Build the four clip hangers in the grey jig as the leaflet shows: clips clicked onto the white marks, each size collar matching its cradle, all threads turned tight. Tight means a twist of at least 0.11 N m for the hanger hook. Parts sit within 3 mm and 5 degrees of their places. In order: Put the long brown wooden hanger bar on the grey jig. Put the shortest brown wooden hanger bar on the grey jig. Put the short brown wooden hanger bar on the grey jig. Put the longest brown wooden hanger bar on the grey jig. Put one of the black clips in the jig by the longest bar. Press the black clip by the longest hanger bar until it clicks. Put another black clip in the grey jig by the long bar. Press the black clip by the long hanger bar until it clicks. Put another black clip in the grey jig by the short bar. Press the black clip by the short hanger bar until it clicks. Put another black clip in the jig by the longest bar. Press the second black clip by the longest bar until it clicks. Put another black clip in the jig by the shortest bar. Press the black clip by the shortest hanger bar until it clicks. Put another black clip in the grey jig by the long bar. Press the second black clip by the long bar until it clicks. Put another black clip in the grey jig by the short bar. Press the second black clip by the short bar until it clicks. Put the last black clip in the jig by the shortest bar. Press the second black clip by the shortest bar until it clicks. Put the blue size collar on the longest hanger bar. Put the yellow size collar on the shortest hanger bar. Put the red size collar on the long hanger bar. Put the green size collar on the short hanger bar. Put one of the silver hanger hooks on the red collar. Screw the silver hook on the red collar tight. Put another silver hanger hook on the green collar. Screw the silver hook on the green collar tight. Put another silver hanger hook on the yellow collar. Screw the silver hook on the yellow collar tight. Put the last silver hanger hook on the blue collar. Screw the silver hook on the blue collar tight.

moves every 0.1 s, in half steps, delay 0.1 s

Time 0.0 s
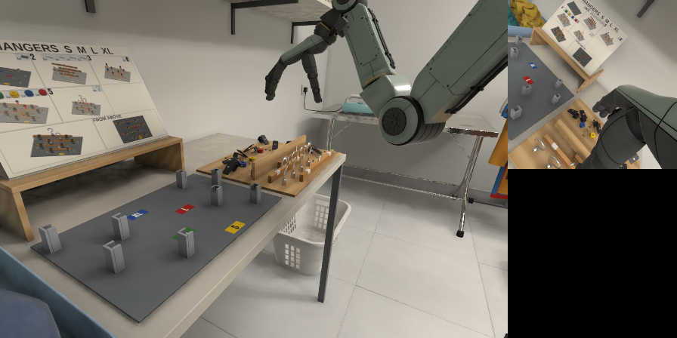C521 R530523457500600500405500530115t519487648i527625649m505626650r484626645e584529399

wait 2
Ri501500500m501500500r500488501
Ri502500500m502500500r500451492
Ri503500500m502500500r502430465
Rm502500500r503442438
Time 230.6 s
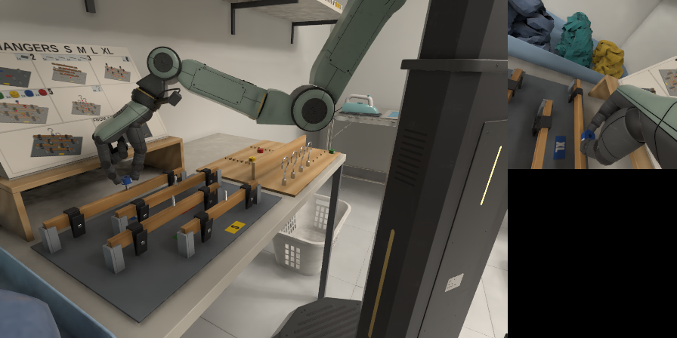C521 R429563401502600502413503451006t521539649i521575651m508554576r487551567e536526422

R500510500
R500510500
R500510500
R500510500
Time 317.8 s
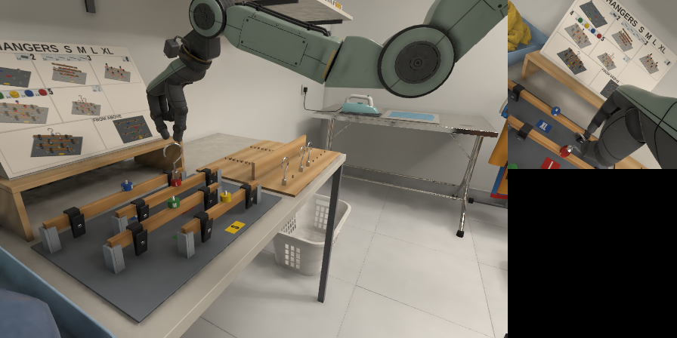C521 R456540408501600501416500554006t520538649i521574650m508552589r487548579e564501371

R499502502498436499500
R499500502497436501500
R500500500496434501500
R500500500496432499500
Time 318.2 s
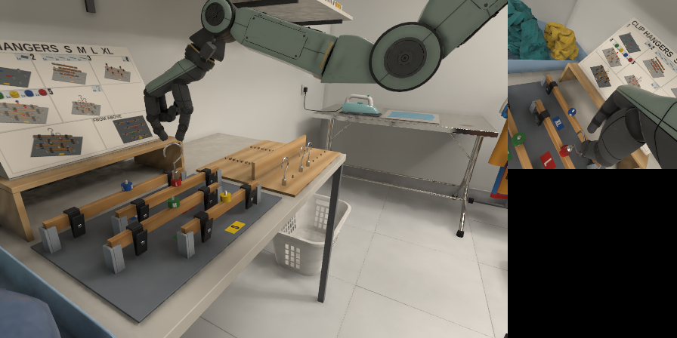C521 R456540408500600501400500502006t520538649i521574650m508552589r487548579e563499378

R498500499498432499500
R498500499498436499500
R500500500498438499500
R503498499501436503500
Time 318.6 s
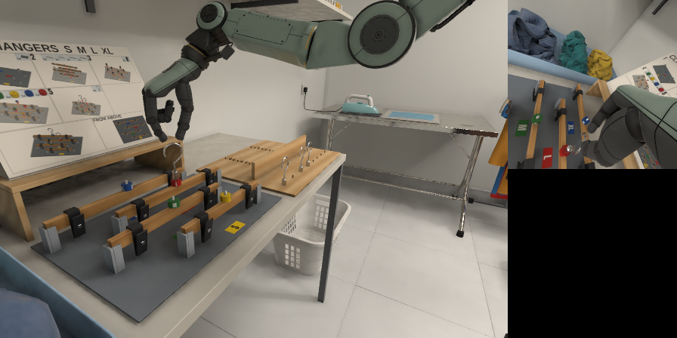C521 R455540408500600501412501452006t520538649i521574650m508552589r487548579e556489387

R503498497508434509500
R505498497512436516500
R507500498512436521500
R509510499514438530500
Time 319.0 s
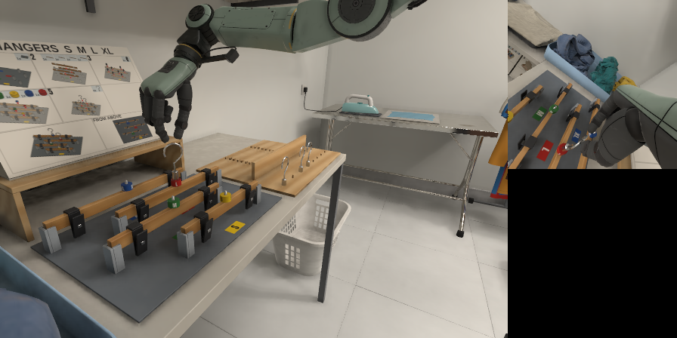C521 R455540408492599506445500416006t520538649i521574650m508552589r487548579e548478392

R508522501512448535500
R506524500505482512500
R497518501495518484500
R492508499490544474500
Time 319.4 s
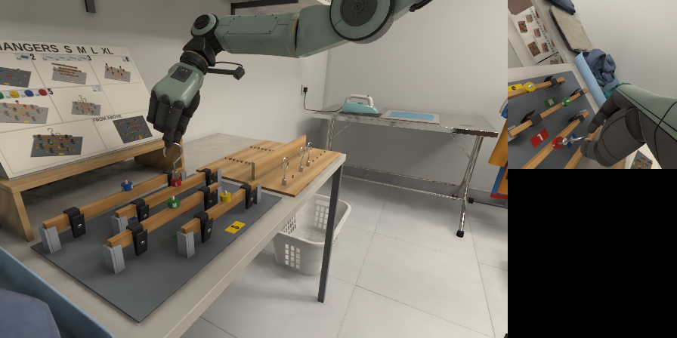C521 R456543408472596507476500403006t520538649i521574650m508552589r487548579e550479393

R492504499489560475500
R496502501486566477500
R495498503484566478500
R497498503488560486500t500501500
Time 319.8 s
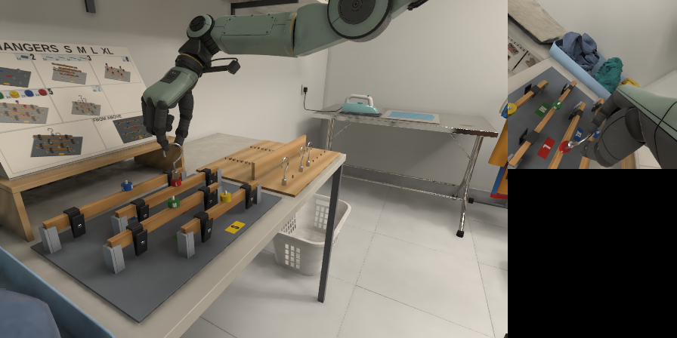C521 R455545408491599506444500417007t520538649i521574650m508552589r487548579e549480392

R497500501497556497500i500500501
R501502498500556500500
R503502499502562501500
R503502499502566501500
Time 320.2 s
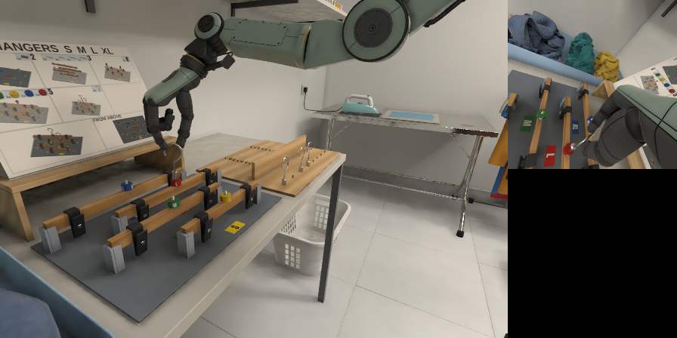C521 R455545408501600500410501456007t519538649i521575651m508552589r487548579e556489387

R501502498502566501500
R500502500502564501500i499499499
R500502500502564501500
R500502500502564501500
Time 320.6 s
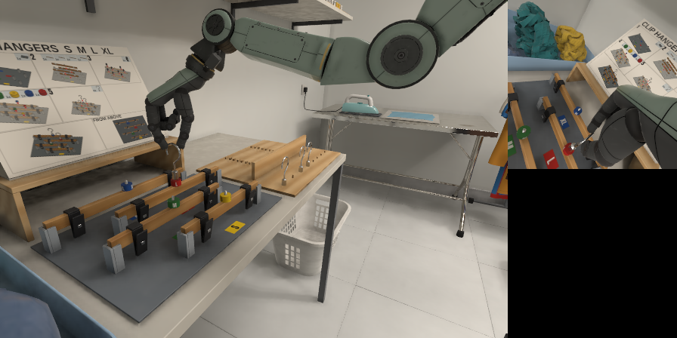C521 R456545408501600500400501504007t519538649i521575651m508552589r487548579e564499378

R501500498502562501500
R501502498503562499500t501501500
R500502500503564499500
R500500500503566499500
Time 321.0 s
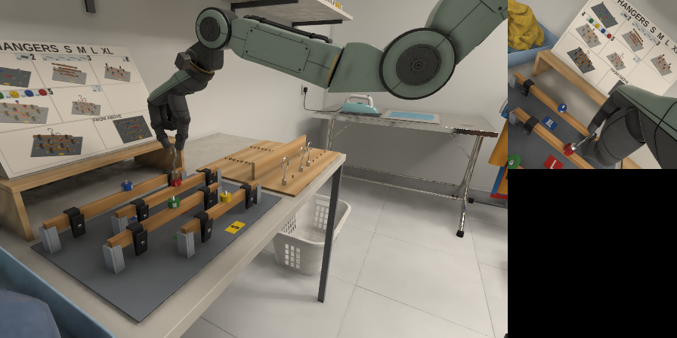C521 R456545408500600499414500550007t519538649i521574650m508552589r487548579e565502371

R500500500503566499500
R501502498503566499500
R501502498501568498500
R500502500501570498500
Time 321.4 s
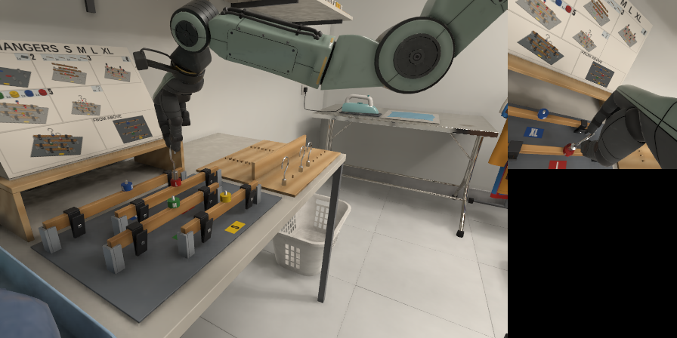C521 R456545408499600500449500586006t519538649i521574650m508552589r487548579e559498366

R498500499501568496500
R501500498501560496500
R501500498502556501500
R505500497503558516500
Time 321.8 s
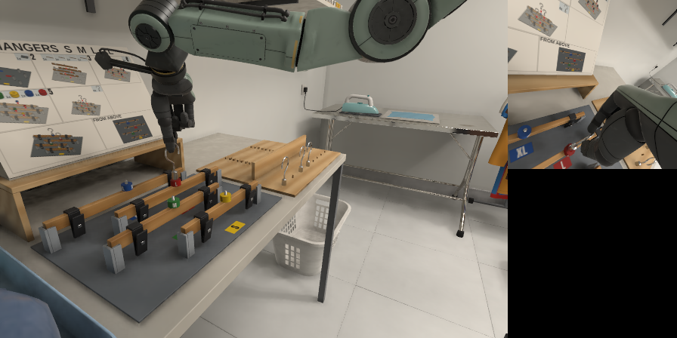C521 R456545408500600500497500600006t519538649i521574650m508552589r487548579e546487364

R508498496506560527500
R507500498506552521500
R503500499503544509500
R500500500501532503500
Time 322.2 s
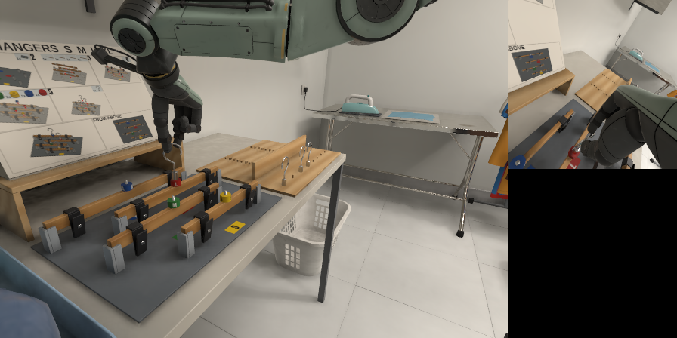C521 R456545408486599506538500592006t519538649i521574650m508552589r487548579e541481363

R500500500502514501500
Rt501501499
hold
R500498500
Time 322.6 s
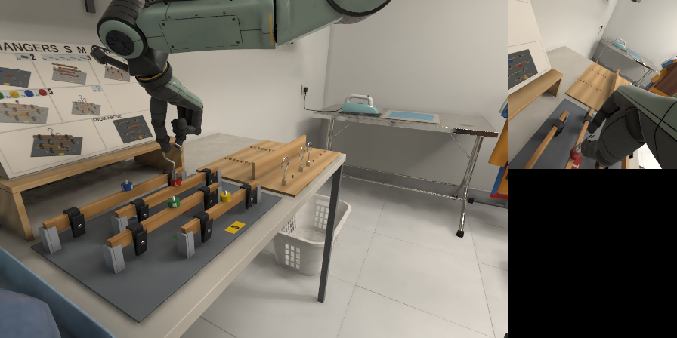C521 R456545408485598510552499586006t519538649i521574650m508552589r487548579e536475363

hold
hold
R500496500497486497500
R499492502495470494500t501500501
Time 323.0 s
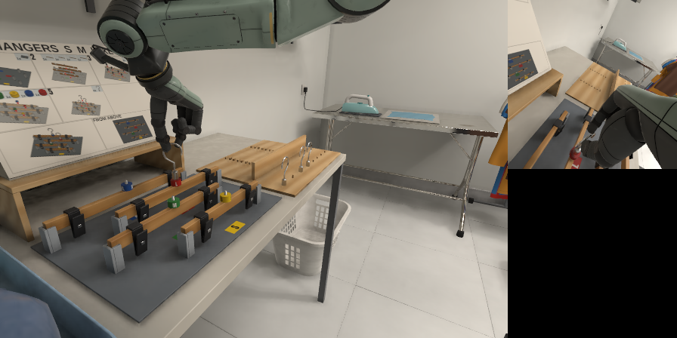C521 R456545408486598509551499586006t520539648i521574650m508552589r487548579e536474363

R501492503496460492500t500500501
R499490504495450484500
R495490503493442475500t499500500
R496490501497440482500
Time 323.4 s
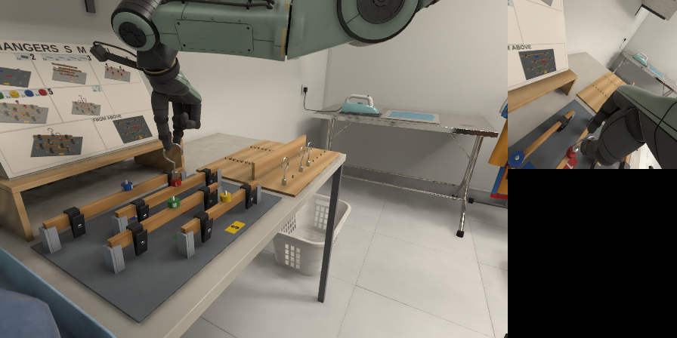C521 R456543408492600502524500597006t520538649i521574650m508552589r487548579e543483364

R498492499500442494500
R502492501500442500500
R502488501499438502500
R502490501499434502500
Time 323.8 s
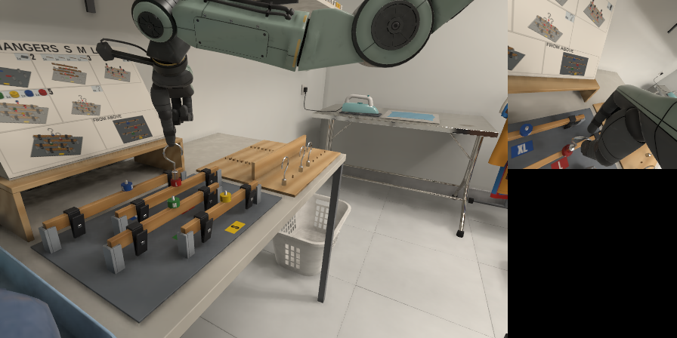C521 R456541408501600500479501598006t519538649i521574650m508552589r487548579e551491365

R499494502500432500500
R499500502500432500500
R500502500497432501500
R502500501497434501500
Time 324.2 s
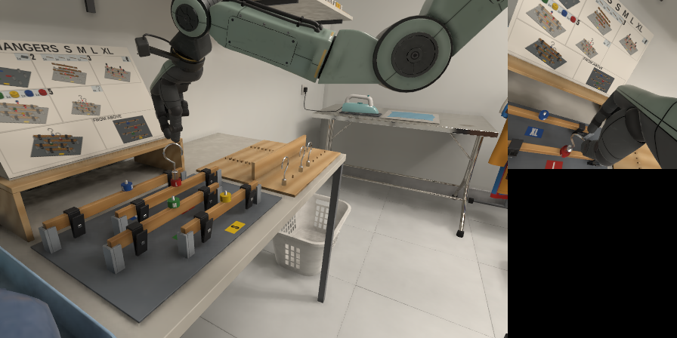C521 R456540408501600500433501574006t519538649i521574650m508552589r487548579e561499368

R502500501499436502500
R500500500497434501500
R500502500497434501500
R499502502497436501500
